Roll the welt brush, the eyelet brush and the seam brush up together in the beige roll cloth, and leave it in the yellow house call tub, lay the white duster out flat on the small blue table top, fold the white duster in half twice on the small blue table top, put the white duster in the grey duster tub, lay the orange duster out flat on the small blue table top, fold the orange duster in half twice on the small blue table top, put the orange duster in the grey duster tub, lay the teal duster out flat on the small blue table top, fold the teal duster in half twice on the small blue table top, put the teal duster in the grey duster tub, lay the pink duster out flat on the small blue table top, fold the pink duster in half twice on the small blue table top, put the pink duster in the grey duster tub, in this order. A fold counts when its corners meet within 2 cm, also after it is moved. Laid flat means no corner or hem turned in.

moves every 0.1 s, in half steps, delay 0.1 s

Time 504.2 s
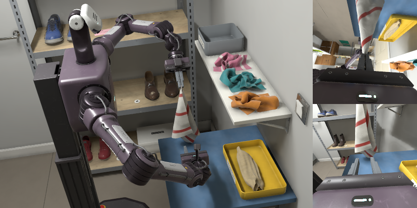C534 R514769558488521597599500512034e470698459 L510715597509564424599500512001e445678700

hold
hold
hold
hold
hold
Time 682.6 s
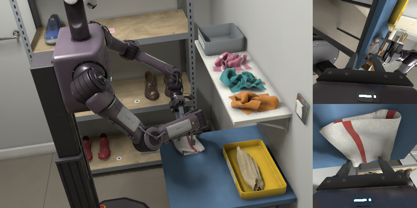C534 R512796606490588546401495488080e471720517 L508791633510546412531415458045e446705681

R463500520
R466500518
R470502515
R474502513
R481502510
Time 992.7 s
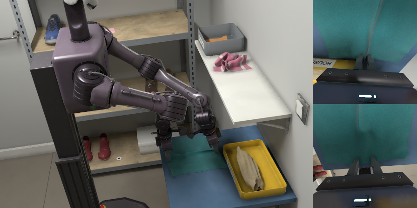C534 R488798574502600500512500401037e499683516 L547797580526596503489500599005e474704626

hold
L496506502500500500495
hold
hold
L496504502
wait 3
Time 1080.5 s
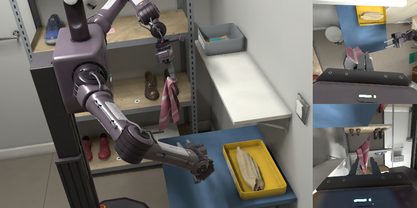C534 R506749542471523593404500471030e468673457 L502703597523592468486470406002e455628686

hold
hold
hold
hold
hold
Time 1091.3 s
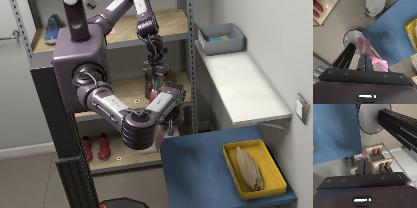C534 R487739554477589539403479489002e474661460 L480720602490599492579503439002e467628675

R478486481477496503500e528478521 L478524499498496514500
R478488485479494506500 L478522497499496512500
R477488489479494506500 L478524497499498512500
R477488489479494504500e530474532 L478524495499498512500
R479488489479494504500e528466534 L478522495499498512500e513516493
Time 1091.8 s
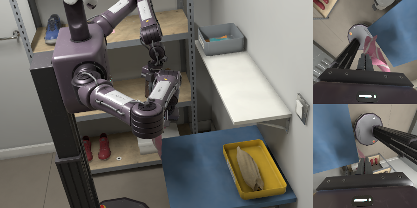C534 R481736549472594519404474489002e481655467 L475727600478597491580512441002e470634674

R479488487481496504500e526464533 L480522496499498510500e511510491
R483490490485496504500e521468531 L484520496499498508500
R485492492488496503500e517476526 L486516496499498508500
R489494495490496503500e516482522 L488510499
R490496497e508484519 L492508499500500504500
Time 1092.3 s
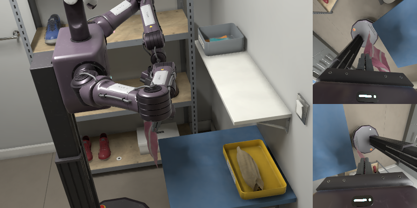C534 R478733547469595504405469489002e486647474 L471732599471595490580518442002e473636673

R494498499498500502500
hold
hold
hold
L496498500
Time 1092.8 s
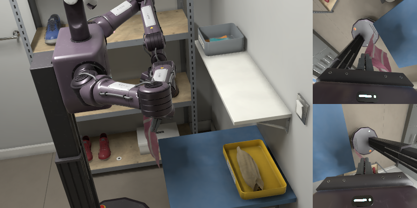C534 R477733546468595503406469489002e486646475 L471733599470595489579519442002e473637673

hold
L498500500
hold
hold
L498498500
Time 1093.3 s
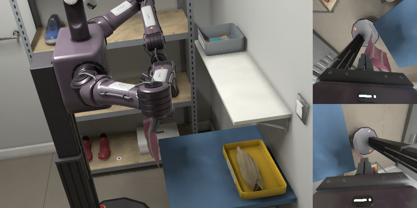C534 R477733547468595503406469489002e486646475 L471733599470595489579519442002e473637672

hold
hold
hold
hold
hold
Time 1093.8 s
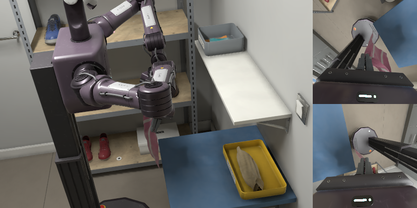C534 R477733547468595503406469489002e486646475 L471733599470595489579519442002e473637672

hold
hold
R496504500 L496504502504498498500
R496510500502500500500e500496502 L494510501506496499500
R494516499504502502500 L492518499510494499500
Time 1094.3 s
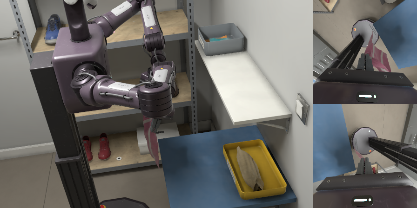C534 R477735546468595504406468489002e486646475 L471734599471595491580520444002e474637671

R492522499506502503500 L492524501516492498500
R490532497507502505500 L490530501521490496500
R490534497509502505500 L488534499521490496500
R492536497509502505500 L490536501521490496500
R492534497508504503500 L494536503521490494500
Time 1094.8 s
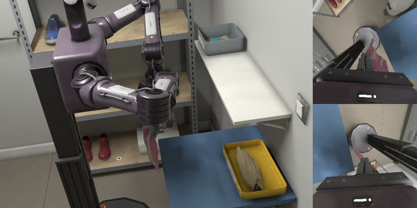C534 R475743546464593511407465488002e484651471 L469743599473596506585527455002e481640660

R494532499506504503500 L496532504519490494500
R496532500506502503500 L496530504517490496500
R500534502508502503500 L498534504517492496500
R500536502508502503500 L502536502517492494500
R502536500508504501500e496514496 L502536500517490494500
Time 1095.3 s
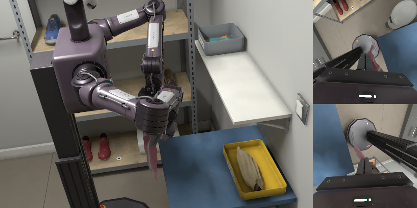C534 R475753545462591518408463488002e483657469 L469752600476595520590529468002e487646647

R502536500506504501500 L500538502517490492500
R502532500506502501500 L500534504515492494500
R500528502506502501500 L500528504513494493500e507516461
R500520502504502500500 L500520504509494495500e504508470
R500512502 L500514502504496496500e502508484
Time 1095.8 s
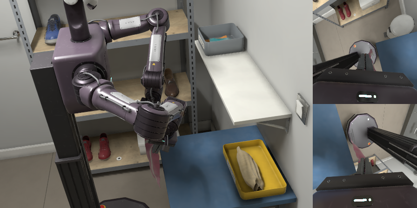C534 R476762545461589524408463489002e482661468 L469761600480593531594528478002e489652636

hold
R498500502
hold
hold
hold
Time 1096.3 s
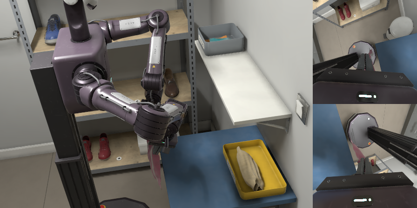C534 R476763545462589524408463489002e482661468 L470762600480593532594527479002e489652635

hold
hold
hold
hold
hold
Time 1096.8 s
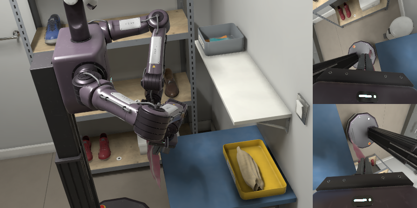C534 R476763545462589524408463489002e482661468 L470762600480593532594527479002e489652635

R498504502 L498506502
R500512502 L500512502
R504522502 L504522500500502498500
R506530503 L506530501
R506536503 L506538499498502498500
R508540503500500498500 L508542499498504496500
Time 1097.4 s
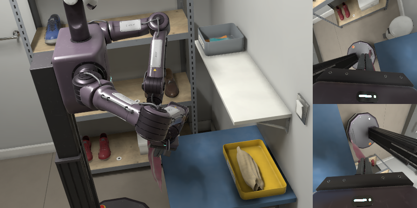C534 R477768545461589524408463489002e484665470 L471768600481593532594527478002e490657633

R510542503498500496500 L510542501499504494500
R512542501 L512540501
R512536503498500496500 L512536501498504496500
R514532504499500494500e512508518 L516534502499506494500
R520532502499500492500 L520532502497504492500
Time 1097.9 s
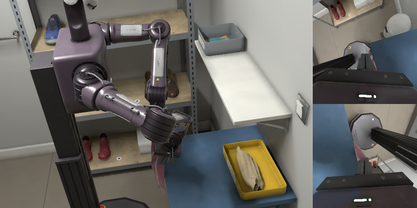C534 R481780546464590523407466489002e487670475 L475779599486594532594523474002e489664629

R526532503499500488500 L524532503497504492500e498522500
R528530503500500486500 L526532503497506492500e497532508
R530528504500500484500 L530528504497508490500e496534516
R530524504498500484500 L530522504497506490500e496530520
R530518506498498486500 L530518506499506490500e494532513
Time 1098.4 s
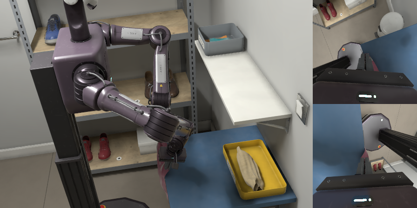C534 R489789546475594523403477489002e489673478 L482788600496595530594514468002e489671632

R530512506499498488500e501514506 L530514506499506490500e494526513
R530508504499500488500e494520499 L530510506499506492500e497514508
R532506504497500488500 L530506506499508492500
R532506504497500490500 L532504504499508492500
R530504506499500490500 L530504504501506494500
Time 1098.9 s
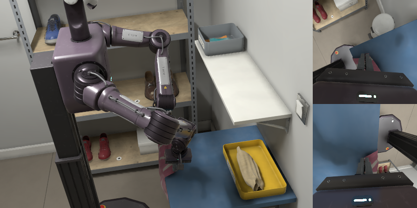C534 R498792547486597521401488488002e489675479 L491791601505595530592507462002e488675634

R526502505499500490500 L526504505501506494500e498510504
R520502504 L518502504e497514512
R512500503498500496500 L512502503498502496500e497512510
R504498502
hold
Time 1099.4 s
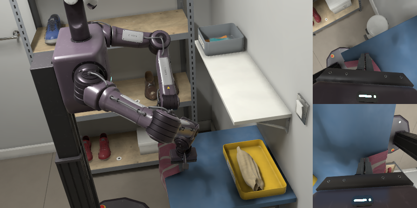C534 R504793548492598520401494488002e490676481 L497793602510595529591503459002e487677635

hold
hold
hold
hold
hold
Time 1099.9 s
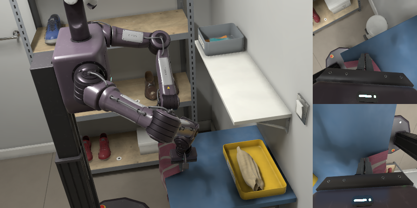C534 R504793548492598520401494488002e490676481 L497793602510595529591503458002e487677635

hold
hold
hold
hold
hold
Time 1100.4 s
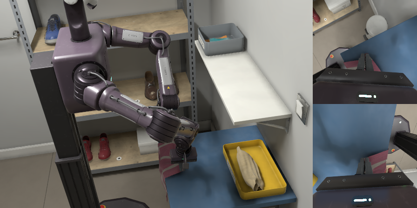C534 R504793548492598520401494488002e490676481 L497793602510595529591503458002e487677635

hold
R504500502500500498500 L504498502
R510500503500500496500 L510498503500502500500
R520498504498500496500 L518500504
R528500505499500494500 L526500503500502498500
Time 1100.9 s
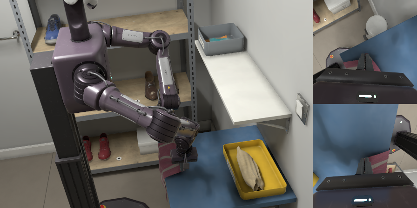C534 R505793548493598520401495488002e490676481 L499792602510595529591503458002e487676635

R536500506499500492500 L534500504498504496500
R540500505499500492500 L540500505498504496500e499504506
R544500505497500492500 L543500507498504496500e497514510
R545500507497500490500 L545502507e498510502
R547500508497500490500 L545502507500504496500e498504496
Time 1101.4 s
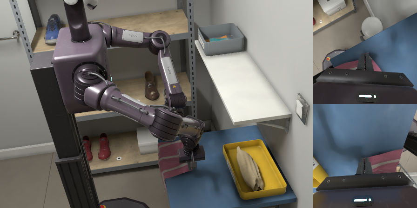C534 R517794549500598519401502488002e492676485 L510793603513595529589501455002e487678636

R546500505497502490500 L544500505500506496500
R543500507499502490500 L542500505498506496500e498510498
R539500507499500492500 L539500507498506496500e496518504
R539500507497500492500 L538502506502506498500
R539500507495500491500 L538500506502508498500
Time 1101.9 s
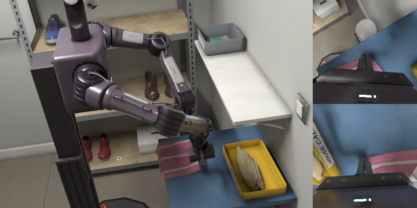C534 R529794551508598517401510488002e495677490 L522794604517594528587499451002e487680635

R538500506495500491500 L538500504504510496500
R538500504497502492500 L538500506504510496500
R534500504497502492500 L534502504504510498500e493518487
R530500504497500494500 L530502506504508498500
R526500505498500496500 L521502507
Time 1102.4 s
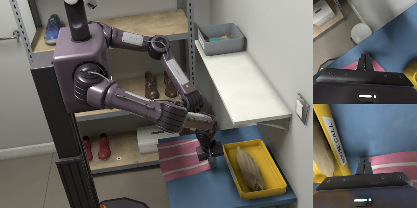C534 R540795552515598513402517489002e496678496 L533794605521593530582500443002e486683631

R520500504500500496500e508502521 L518500504
R516502504 L516500504
R516500504500500498500 L514500504500502500500
R512500501 L512500503
R510500501500500498500 L510500501
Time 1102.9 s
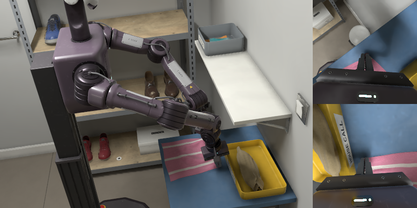C534 R546796553517598513402519489002e497678499 L539795606522593531581500442002e485684628

R506500503 L506500501e495516489
R504500502 L502500502e494516497
hold
hold
hold
